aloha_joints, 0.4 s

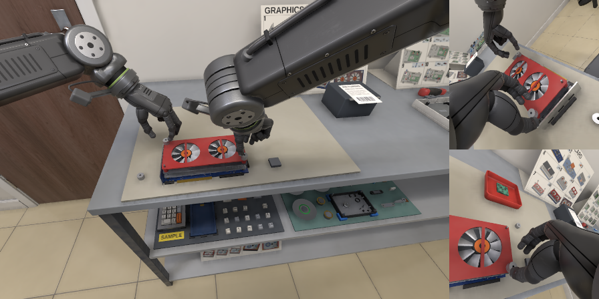R joints 147 17 -131 123 98 -71 125, 441 -100 85, 0 0 -100, 80 -60 0, 30, tips 12 18 105, 20 60 105, 6 61 105, -8 34 56, -18 33 50. L joints 108 38 -100 88 134 -70 -57, 502 87 87, 0 1 -100, 19 98 1, 30, tips 13 -18 104, 20 -60 106, 5 -61 105, -8 -33 56, -18 -33 50. Torso joints 533. Base. Camera 134 -11 386, 70 -10 -71, -14 -99 0
[1.894, 0.671, -1.753, 1.542, 2.343, -1.219, -0.997, 0.37, 0.013, -0.018, 0.104, 0.020, -0.060, 0.106, 0.005, -0.061, 0.105, -0.008, -0.033, 0.056, -0.018, -0.033, 0.050, 2.569, 0.300, -2.285, 2.147, 1.713, -1.243, 2.173, 0.37, 0.012, 0.018, 0.105, 0.020, 0.060, 0.105, 0.006, 0.061, 0.105, -0.008, 0.034, 0.056, -0.018, 0.033, 0.050, 0.533, 0.000, 0.000, 0.000]

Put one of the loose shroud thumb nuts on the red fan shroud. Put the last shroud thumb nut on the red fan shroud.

[2.191, 0.865, -2.023, 1.975, 1.963, -0.822, -0.027, 0.37, 0.013, -0.019, 0.104, 0.020, -0.060, 0.106, 0.005, -0.061, 0.105, -0.008, -0.033, 0.056, -0.017, -0.033, 0.050, 2.439, 0.653, -2.244, 2.148, 1.423, -1.030, 1.488, 0.37, 0.012, 0.018, 0.105, 0.020, 0.060, 0.105, 0.006, 0.061, 0.105, -0.008, 0.034, 0.056, -0.018, 0.033, 0.050, 0.533, 0.000, 0.000, 0.000]
